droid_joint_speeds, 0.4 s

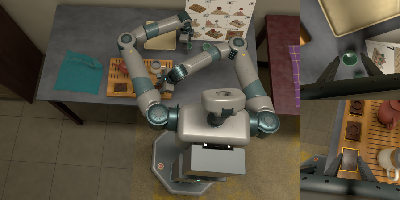R joints 83 -9 -90 117 70 -74 36, 319 258 857, -1 41 -91, 100 2 0, 53. L joints 86 30 -89 94 -87 79 -36, 629 87 836, -3 -21 -98, 99 -17 0, 74. Torso joints 609. Base. Camera -226 232 2264, 32 4 -95, 8 -100 -2

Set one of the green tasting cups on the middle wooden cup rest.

[0.00, 0.00, 0.00, 0.00, 0.00, 0.00, 0.00, 0.69, 0.00, 0.00, 0.00, 0.00, 0.01, 0.00, 0.00, 0.46, 0.000, 0.000, 0.000, 0.000]
